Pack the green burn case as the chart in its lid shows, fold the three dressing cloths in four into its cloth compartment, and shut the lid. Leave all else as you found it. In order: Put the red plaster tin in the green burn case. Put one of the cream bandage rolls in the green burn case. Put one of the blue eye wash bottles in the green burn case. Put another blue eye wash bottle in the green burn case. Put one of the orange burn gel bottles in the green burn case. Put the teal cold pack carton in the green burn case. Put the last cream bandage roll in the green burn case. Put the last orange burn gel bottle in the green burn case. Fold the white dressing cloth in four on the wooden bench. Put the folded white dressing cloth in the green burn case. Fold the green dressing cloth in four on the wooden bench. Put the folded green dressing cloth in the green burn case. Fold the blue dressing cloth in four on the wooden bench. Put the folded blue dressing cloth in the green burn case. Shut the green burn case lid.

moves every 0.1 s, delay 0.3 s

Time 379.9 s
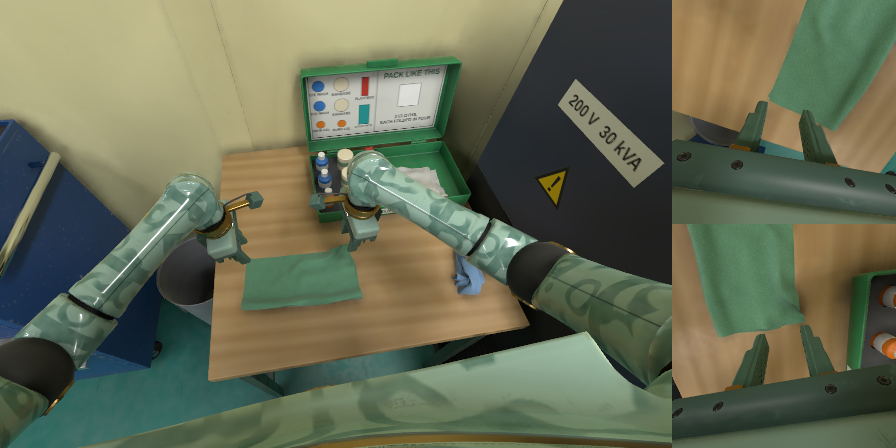C556 R506651339486599501468495595038e569596294 L450651330514598511532506406038e410597259 E489556

R490498499500486500500 L508499484501486498500
R490498500500486499500 L508499484501486498500
R490499500500485499503 L508499484501486498503
R489499500500485499500 L507499485500486498500
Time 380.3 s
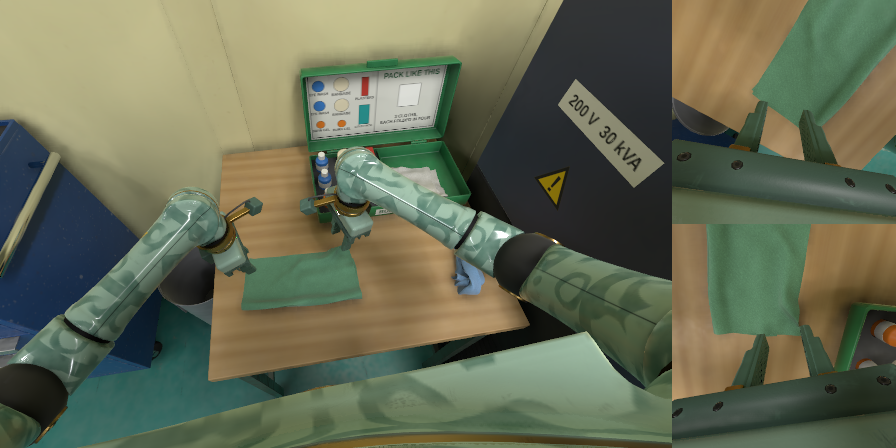C556 R502651339487599498451495587038e566595296 L452650324514598514549505413038e409599254 E489556

R490499500501486499500 L507500485500486498500
R489499499501486499500 L508501486501486498500
R490501499500486499500 L509501488501486498500
R489503498500485500500 L512503491502485498500
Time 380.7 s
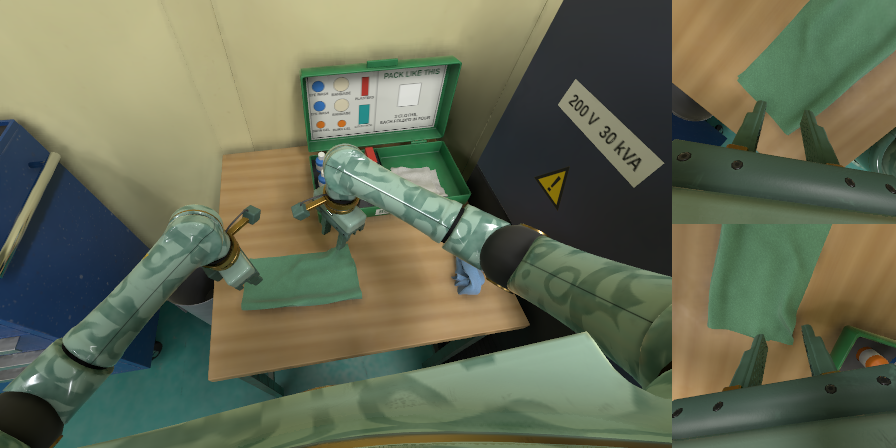C556 R498650339489599496434496575041e561593298 L455650318514597518566504425041e409602248 E489556

R490505498500485500500 L513506494502485499500
R489507497501485499500 L516508496502485499500
R489508496501485499500 L516508498502485498500
R489509495501484499500 L516509498503484498500
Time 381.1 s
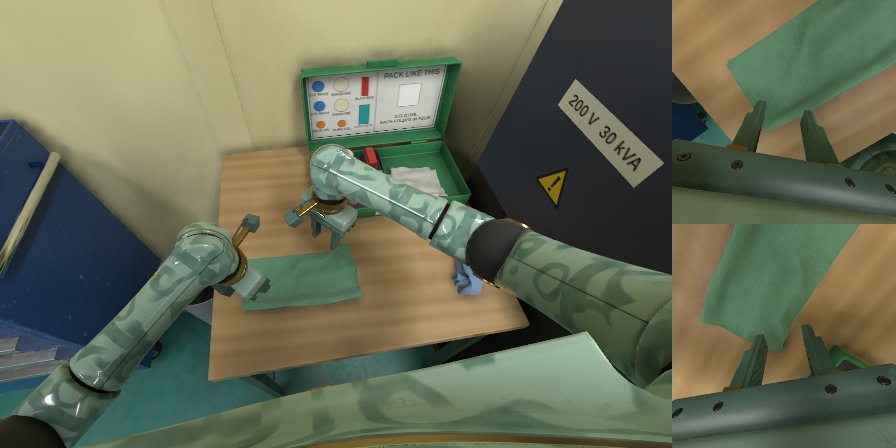C556 R493651339491599494420496559041e556592299 L460651314512597523581504441041e411605242 E489556

R490508496500484499500 L516509498503484499500
R489509496500484499500 L516509498503484499500
R489509496501485499500 L516509499503485498500
R489508496501485500500 L515509499503485498500
